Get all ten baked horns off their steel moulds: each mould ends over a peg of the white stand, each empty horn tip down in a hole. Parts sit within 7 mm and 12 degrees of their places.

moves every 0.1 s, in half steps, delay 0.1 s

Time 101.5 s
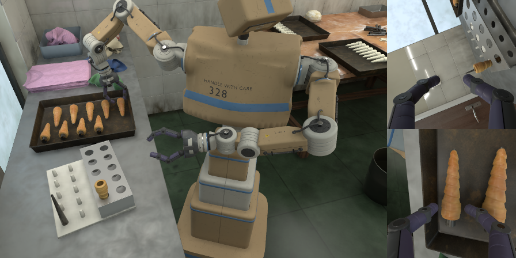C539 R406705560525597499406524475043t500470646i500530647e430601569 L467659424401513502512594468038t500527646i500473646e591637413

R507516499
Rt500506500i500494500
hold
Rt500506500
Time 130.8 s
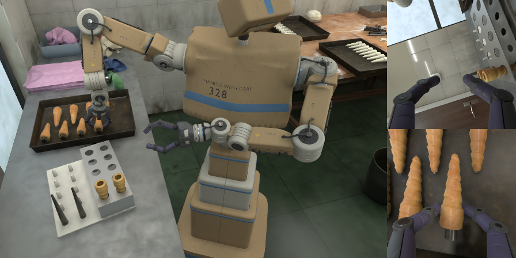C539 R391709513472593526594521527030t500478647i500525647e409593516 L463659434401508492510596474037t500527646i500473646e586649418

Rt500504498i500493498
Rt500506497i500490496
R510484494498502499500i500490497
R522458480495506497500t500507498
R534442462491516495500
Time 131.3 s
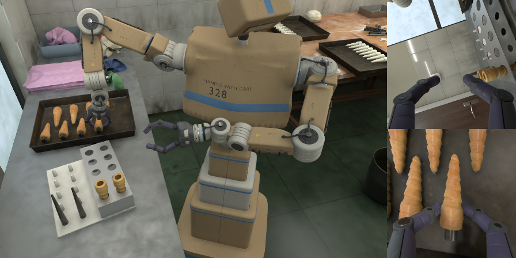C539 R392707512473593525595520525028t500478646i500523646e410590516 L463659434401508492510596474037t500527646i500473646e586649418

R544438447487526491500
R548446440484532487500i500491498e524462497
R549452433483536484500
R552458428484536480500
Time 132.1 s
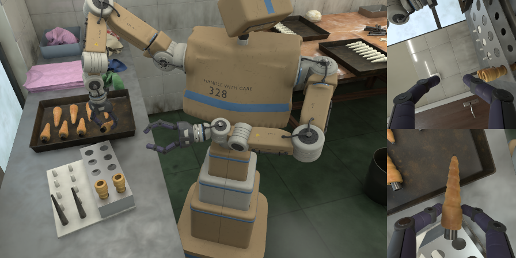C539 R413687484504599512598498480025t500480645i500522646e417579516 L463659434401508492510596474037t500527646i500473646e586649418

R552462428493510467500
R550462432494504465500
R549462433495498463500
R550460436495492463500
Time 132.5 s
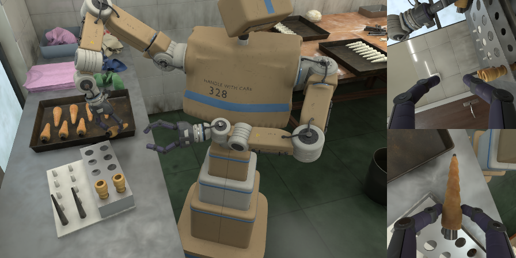C539 R425679468530595507593473475025t500480645i500521646e416581510 L463659434401508492510596474037t500527646i500473646e586648418

R547462441495486463500
R544462447493482462500
R544462448490480463500
R544462451490476463500
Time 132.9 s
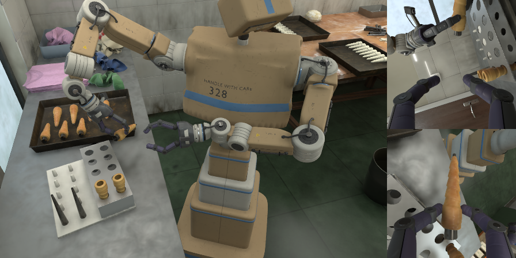C539 R435671455554584509584447487025t500480645i500521646e415584500 L463659434401508492510596474037t500527646i500473646e586648418

R548462453489470462500
R553464456487468466500
R558464459488468471500
R545472472492476482500
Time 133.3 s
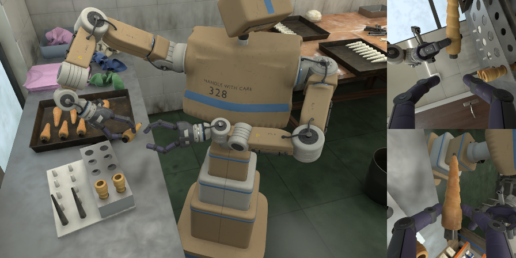C539 R446663444571568517568427509025t500480645i500521646e417588488 L463659434401508492510596474037t500527646i500473646e586648418

R524486490
L503496504
hold
hold
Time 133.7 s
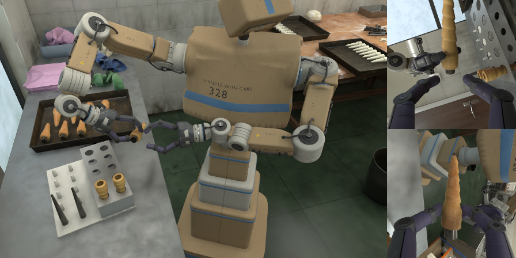C539 R450661442573565521563424516025t500480645i500521646e418589486 L463658434401508492510596474037t500527646i500473646e586648418

hold
R502496501500500500500 L488496501498502499500
L472494501497504501500
L467496503
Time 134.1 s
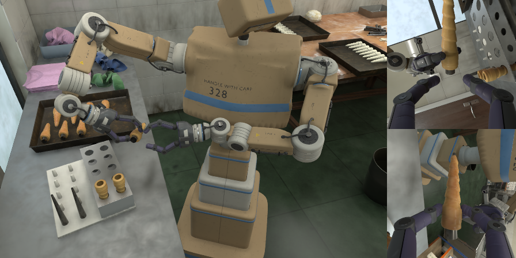C539 R450661441573564521562424516025t500480645i500521646e418589486 L461658434401508494510596473037t500527646i500473646e583648419

R504498502 L470500502
L470500500
L475498500
L487498500
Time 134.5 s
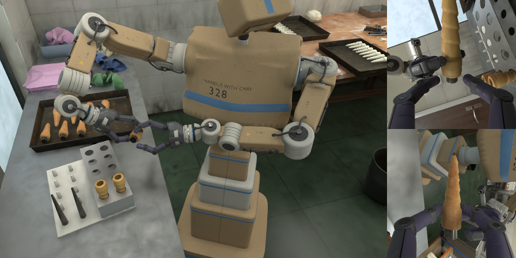C539 R450661441573564521562424516025t500480645i500521646e418589486 L453659434400508494509596473037t500527646i500473646e577648422

Lt500495500i500504500
hold
Lt500495500i500504500
L503496504t500495500i500504500
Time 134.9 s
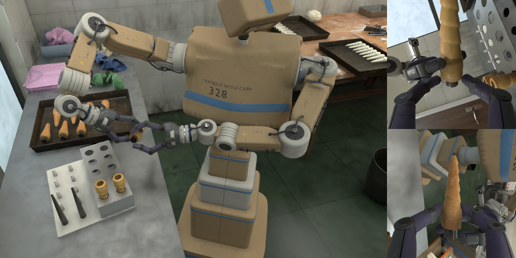C539 R450661441573564521562424516025t500480645i500521646e418589486 L452659433400508494509596473030t500523646i500476646e577648422

Lt500495500i500504500
Lt500495500i500504500
Lt500495500i500504500
Lt500494500i500504501
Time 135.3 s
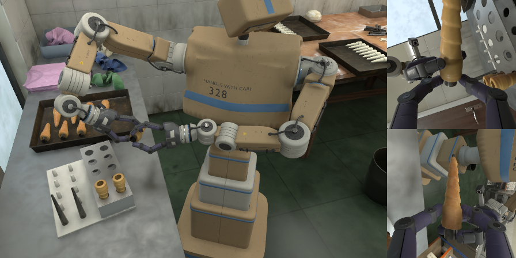C539 R450661442574564521562423516025t500480645i500521646e418589486 L452659433400508494509596473022t500519646i500480646e577648422

Lt500494499i500504500
Lt500493499i500499500
Lt500495498i500506498
Lt500490496i500515494
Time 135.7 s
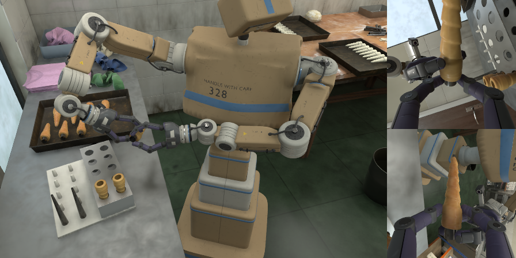C539 R450661442574564521562423516024t500480645i500521646e418589486 L452659433400508494509596473018t500515647i500480647e577648422

Lt500486493i500524490
Lt500484493i500524490
L504496502t500484493
R503498506 L502494492
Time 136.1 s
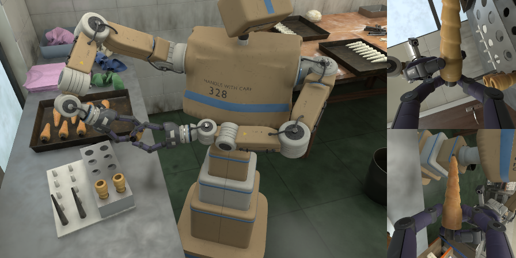C539 R450661442574564521562423516024t500480645i500521646e418589486 L452659433400508494509596473015t500515646i500483646e577648422

R504500514 L502492483
R504502522 L502488471t500489495i500516494
R505504528 L500486462t500493497i500510496
R506506535 L500484450t500491497i500513496e498476492
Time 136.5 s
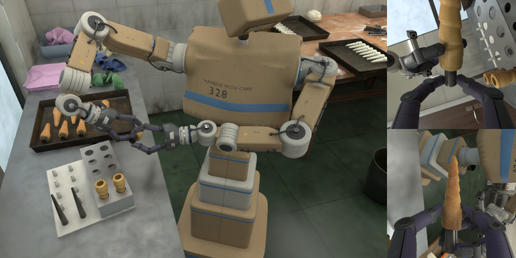C539 R451662445574564521562424516024t500480645i500521646e417588489 L452657429400508494509596473015t500514646i500483646e577646421

R506508540 L498480440t500493497i500511496
R505508541 L497478437
R503506540500502500500 L499480443
R484500534492510502500 L501486464
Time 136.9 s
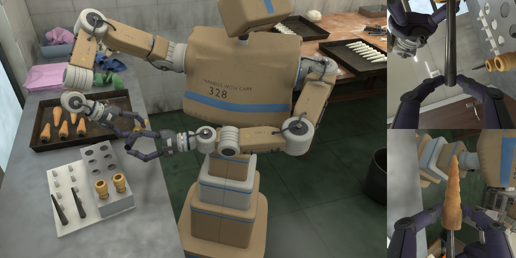C539 R451664453574564521562424516024t500480645i500521646e414588496 L450654415400508494509596473016t500515646i500482647e577642420

R466494525483520507500
R466490516479522509500
R475488509478518511500
R478488502477514513500
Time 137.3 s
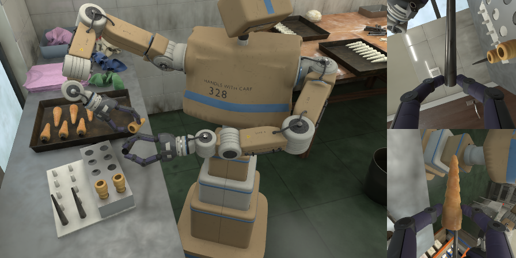C539 R444664457572569502568429516024t500480645i500521646e411589514 L450653413400508494509596473016t500515646i500482647e577641420

R481490497476514515500
R484492496476514515500e498512554
R485492494476512515500e500510550
R484492491476512515500e501512544
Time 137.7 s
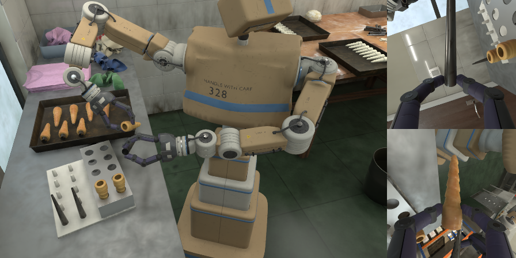C539 R439662455564575481577440521024t500480645i500521646e410592527 L450653412400508494509596473016t500515646i500482647e577641420

R482492486474512515500
R480492482472514519500
R480494478471514521500
R479496471466516521500
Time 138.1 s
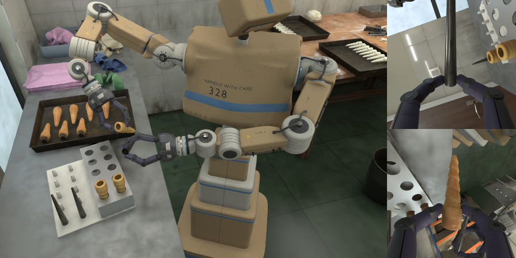C539 R434661451551576460586454524024t500480645i500521646e411595537 L450653412400508494509596473016t500515646i500482647e577641420

R478496465465516522500
R477498463466516521500
R477502458467514519500
R479504455467514519500
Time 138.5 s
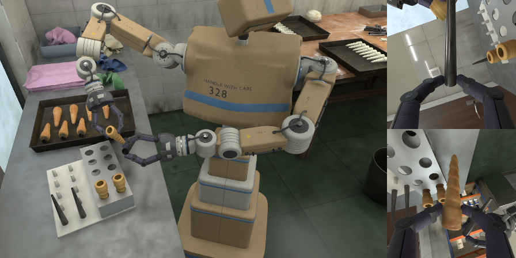C539 R428662442534569437594474522024t500480645i500521646e411599542 L450653412400508494509596473016t500515646i500482647e577641420

R479508450467516519500
R477512445467514519500
R476516439466514516500
R474524438470512513500
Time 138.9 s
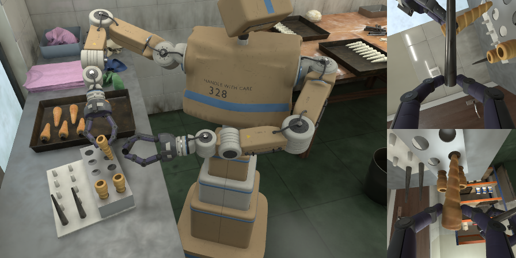C539 R423664429519555418598492517024t500480645i500521646e407607539 L450653412400508494509596473016t500515646i500482647e577641420

R476530444476510510500
R487520466486508506500
hold
R504498502
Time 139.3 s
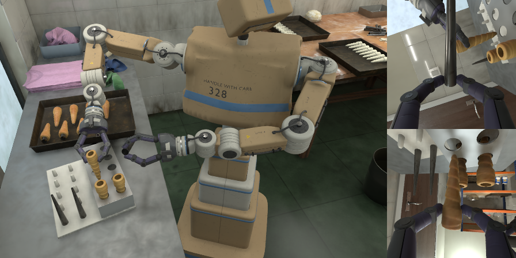C539 R418669419510543410599500511024t500480645i500521646e404616534 L450653412400508494509596473016t500515646i500482647e577641420

hold
R502500501 L504498502503500499500
R502512501 L505500498518498501500
R503526504 L506504497533496502500
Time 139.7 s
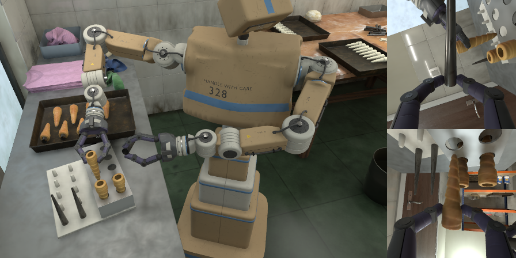C539 R418669419510543410599500511024t500480645i500521646e404616534 L450653412401508494509596475016t500515646i500482647e577642420

R503540504 L508506493541494504500t500494498i500512495
R504550502 L509506491541492504500
R504554502 L511508492541492504500
R504554502501500503500 L511510492541494504500
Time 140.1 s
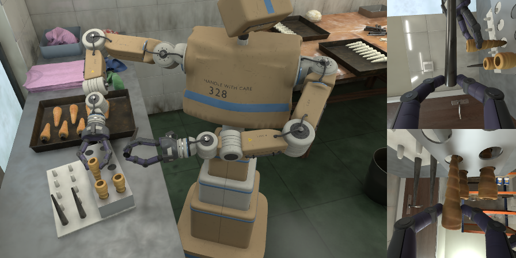C539 R418679419510543410599500511024t500480645i500521646e403622531 L452655410401508492508600506016t500515646i500483646e578648421

R504542502 L512510490541494504500e502518505
R501528503500500500500t500503499i500494498 L512508490540494506500e502516505
R501514503t500501500i500498500 L512508490540494506500
Rt500499500i500501500 L512510490540492506500
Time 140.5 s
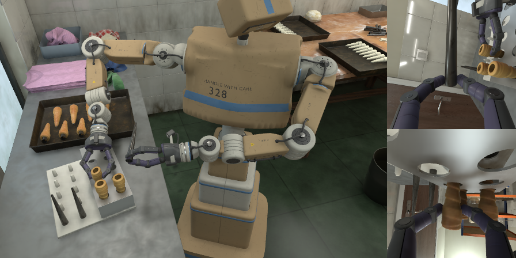C539 R418688420510544411599500511025t500480646i500521646e403626529 L453658408401508489503593537016t500515646i500483646e580652422

Rt500497500i500503500 L512510490540492506500
Rt500495500i500505500 L510510490540494506500
R504496502t500489500i500510500 L511510488542494507500
R504490502t500492500i500508500 L512510490540492506500
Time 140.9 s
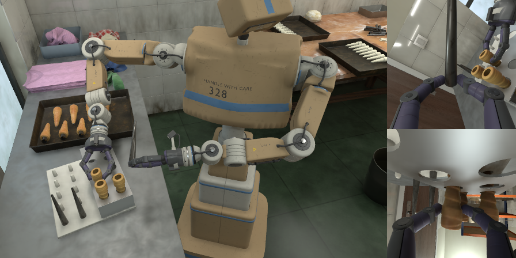C539 R418689420510544411599500511033t500475646i500525646e403626529 L455661405401507487497578563016t500515646i500483646e581658425

R504462505498500499500i500505500 L512512490542492507500
R504430505496498498500 L512510490539494507500
R509404491493492496500 L513510489539492507500
R518394475489486494500 L511510488539492507500e500512509
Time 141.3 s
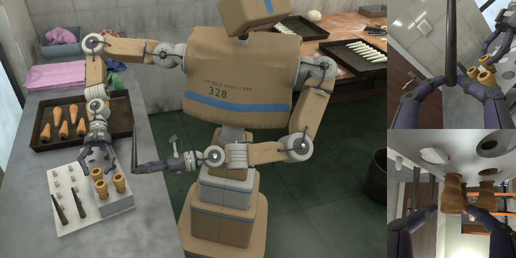C539 R418678420512542410599499512046t500469646i500531646e404620532 L457663402402507484490554584016t500515646i500483646e582663428

R525398466491484495500t500503499i500495499 L510510490541494508500
R531406464493482496500t500504500i500496500 L511512488539494507500
R536416467495482497500i500496500 L513512489541492508500
R539430473498482499500t500504501i500496501 L512508490541492508500
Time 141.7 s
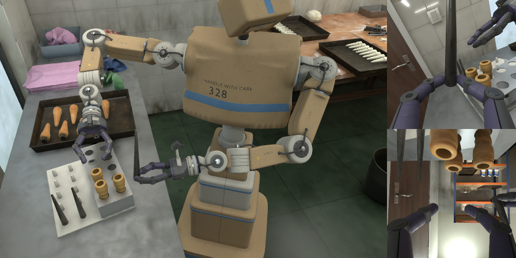C539 R424657412524536410597497525040t500471645i500528646e403620530 L459667399402507481483525595016t500515646i500483646e582667430

R545440479500482500500t500504500i500496500 L512510490541494508500
R549452485502484501500t500504500i500495500 L510510490536494508500
R551460489504484502500i500497499 L507504495522496505500
R556468494506482506500t500505499i500492498 L504500500508498502500
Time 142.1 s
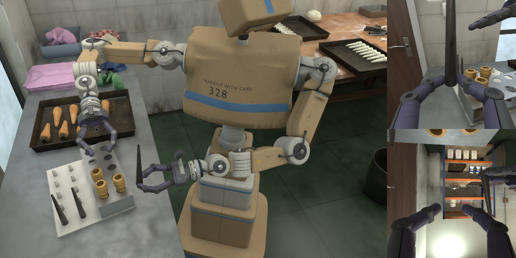C539 R434646408535536414593497537031t500476646i500524646e402626523 L461670397403507478478496597016t500515646i500483646e582670433

R560478498507482508500t500501500i500498500 L504496502
R566484499509480509500t500504499i500494499
R569492489509478509500t500501500i500500501
R566498483507480508500t500499501i500502501
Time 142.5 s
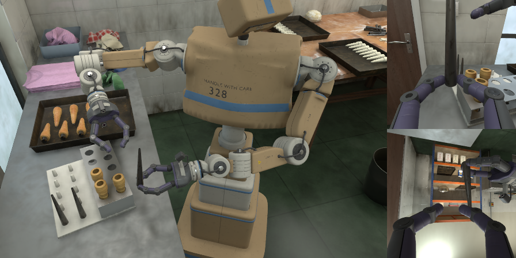C539 R447642407545543422587499549022t500479645i500519646e402631509 L461670397403507478477495597016t500515646i500483646e582670433

R542498489504488505500t500498501
hold
hold
R503498504
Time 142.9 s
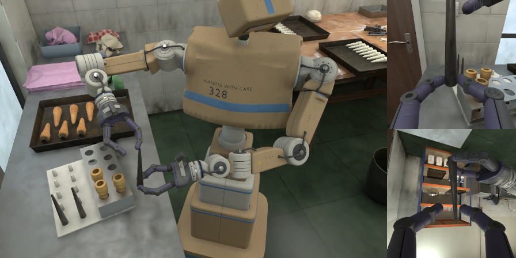C539 R454642404549546426583500556026t500478646i500521647e403632503 L461670396403507478477495597016t500515646i500483646e582670433

hold
hold
R503498499 L504496500
hold
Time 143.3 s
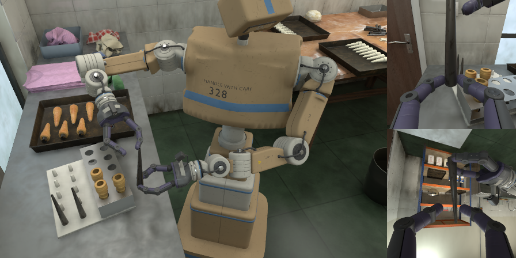C539 R454643404549546426583500556026t500478646i500521647e403632502 L461670396403507478477495597016t500515646i500483646e582670433

hold
hold
R519506494494494511500
R534512484489490517500
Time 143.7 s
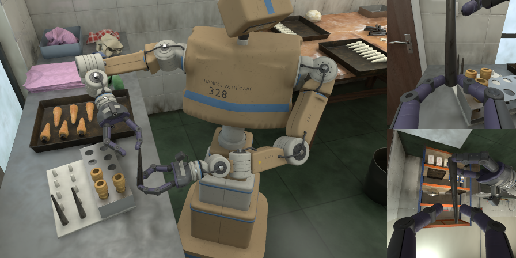C539 R455643404549546426582503557026t500478646i500521647e404633501 L461669396403507478477495597016t500515646i500483646e582670433

R532514479491492513500
R523512478
R518512480
R517510482
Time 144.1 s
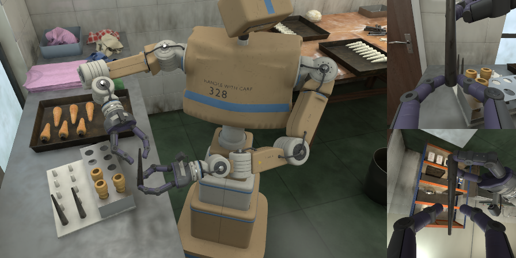C539 R460647399550546427579510560026t500478646i500521647e406636495 L461670396403507478477495597016t500515646i500483646e582670433

R511506488
hold
hold
Rt500505500i500495500
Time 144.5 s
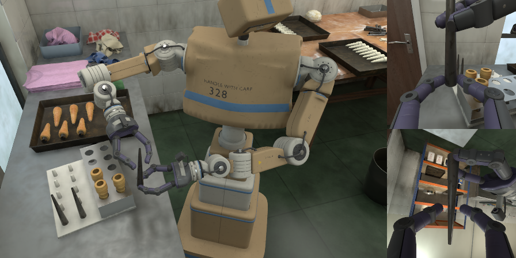C539 R461648397549546426579510560026t500478646i500521647e406637493 L461670396403507478477495597016t500515646i500483646e582670433

hold
Rt500505500i500495500
Rt500505500i500495500
Rt500505500i500495500
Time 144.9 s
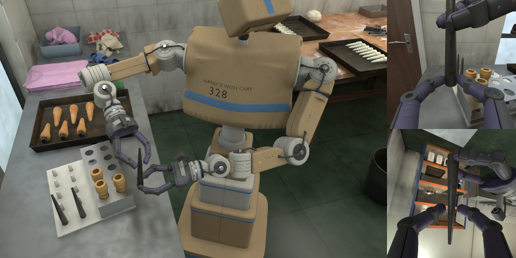C539 R461648397549546426580510560015t500484646i500516647e406637493 L461670396403507478477495597016t500515646i500483646e582670433

Rt500505500i500495500
Rt500505500i500495500
Rt500501499i500498499
Rt500504498i500493497
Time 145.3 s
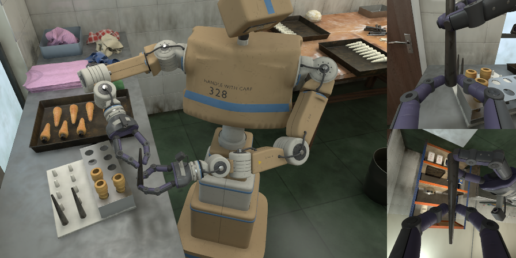C539 R461648397549546426580510560008t500488647i500513647e406637493 L461670396403507478477495597016t500515646i500483646e582670433

Rt500506497i500490495 L504496502
Ri500491496
hold
Ri500492497
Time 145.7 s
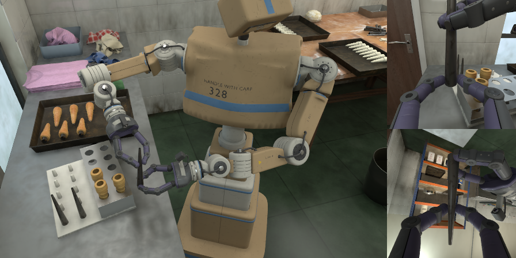C539 R461648397549546426580510560007t500488646i500512646e406637493 L461669396403507478477495597016t500515646i500483646e582670433

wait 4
R503496504
hold
hold
R504496502
hold
Lt500494498i500508497
Lt500498499i500503499
Lt500501500i500499500
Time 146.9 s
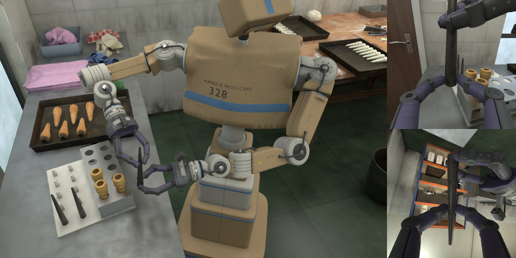C539 R461648397549546426580510560007t500488646i500512646e406637494 L461669396403507478477495597017t500516646i500483646e582670433

Lt500503500i500497500
Lt500505500i500495500
Lt500512500i500490500
Lt500509500i500493500
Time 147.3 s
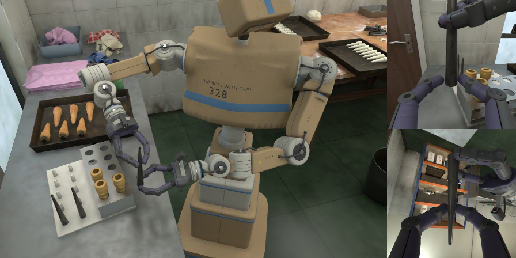C539 R461648397549546426580510560007t500488646i500512646e406637494 L461669396403507478477495597028t500522646i500478646e582670433

Li500496500
hold
hold
R496492503500502500500 L507496504t500499500
R466474504499512502500 L524496506
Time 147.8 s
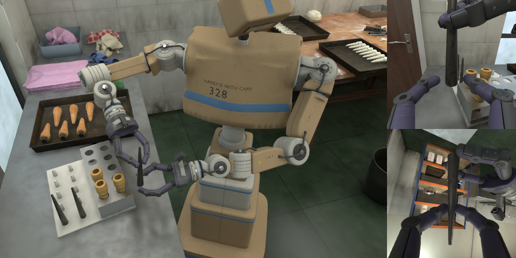C539 R461648397549546426580510559007t500488646i500512646e406636494 L462669396403507478477495597038t500528646i500474646e582670433

R431456506497522505500 L542494511
R409450508496530507500 L552494514
R396456508494534506500 L550492513e546514495
R389466508494538506500 L532494508
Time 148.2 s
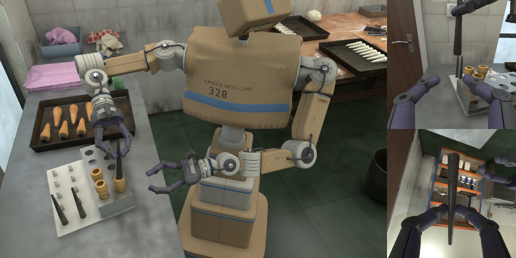C539 R441639398531545416590515541007t500488646i500512646e403631501 L471669399403507477477495597037t500527646i500474646e592675433

R389480508497540505500
R386496509496542503500
R391514509498542499500
R403532512497540496500
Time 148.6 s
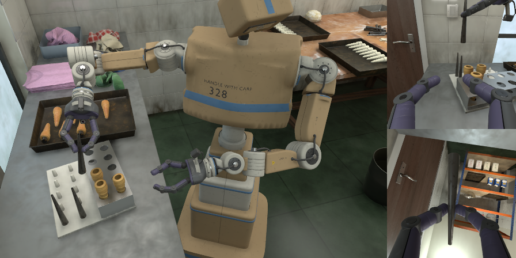C539 R415638399504544410598517512007t500488646i500512646e402629510 L472669399403507478477495597037t500527646i500474646e593675432

R416548512497536494500
R432560513498532492500
R446566512496528491500
R458570511496522491500
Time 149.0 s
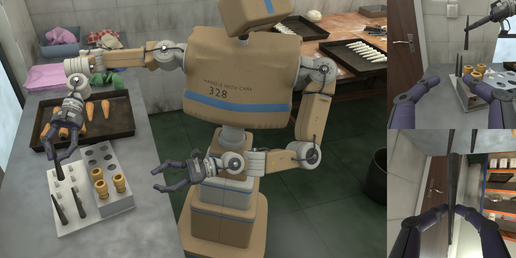C539 R399651401485543411599511488007t500488646i500512646e402629518 L472669399403507478477495597037t500527646i500474646e593675432

R465572511496518491500
R472576510496516491500
R475580509496514491500
R477578508498512492500
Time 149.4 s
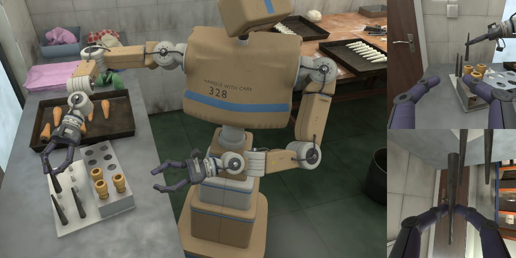C539 R391668403477542412597503476007t500488646i500512646e402632521 L472669399403507478477495597037t500527646i500474646e593675432

R480570507498510495500
R490538506
R498510504
hold
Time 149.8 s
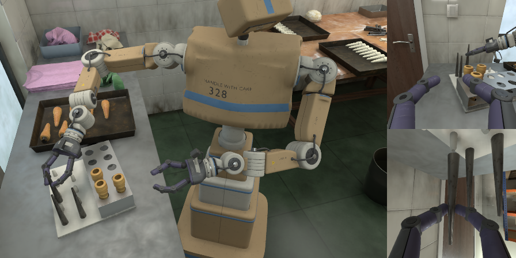C539 R388679404474542413596500472007t500488646i500512646e403635521 L472669399403507478477495597037t500527646i500474646e593675432

hold
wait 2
R504494500
hold
hold
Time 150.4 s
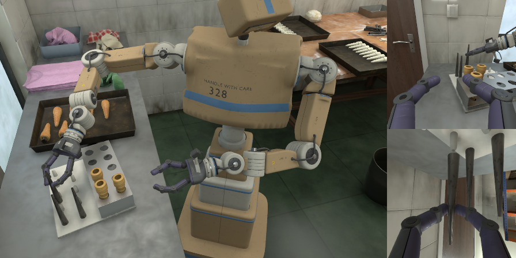C539 R388679404474542413596500472007t500488646i500512646e403635520 L472669399403507478477495597037t500527646i500474646e593675432

hold
R502500501e499498493
R500508500501500498500
R500526500
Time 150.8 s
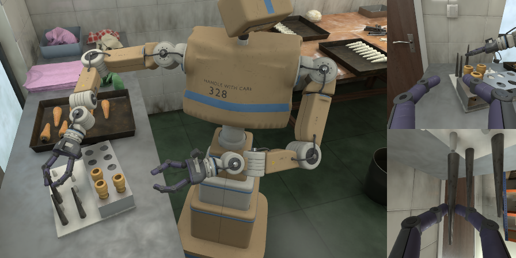C539 R387680403475542413596500472007t500488646i500512646e403635520 L472669399403507478477495597037t500527646i500474646e593675432

R504544502 L504496502497500501500
R504542502 L504496505488502498500
R504530502 L502496508476504494500
L503494511472504494500
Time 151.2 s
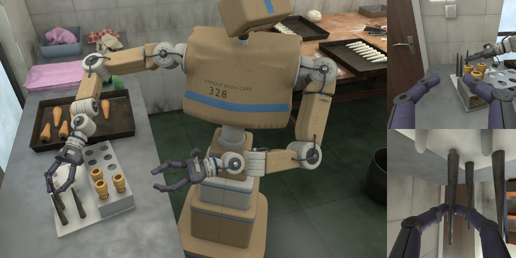C539 R388689403475543413596499472007t500488646i500512646e403639518 L472669400403507478479504598037t500527646i500474646e594674432

R503502504t500505498i500494498 L502492513470504493500
Rt500502499i500498499 L502492513470504493500
R502492505t500499500i500501500 L502492513472506494500
R502474522502502496500t500497500i500503500 L503492515472506494500
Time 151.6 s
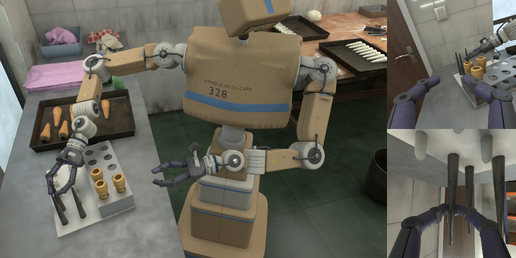C539 R388689404475543413596499472008t500488646i500513646e403639518 L472668402402508480483527595037t500527646i500474646e595673430

R501460544505506491500t500495500i500505500 L503492515470506493500
R500462564508508486500t500493500i500507500 L502492517469506495500
R497474573508510481500 L500490516471506496500e501484485
R494488579510512478500 L500492516472506494500
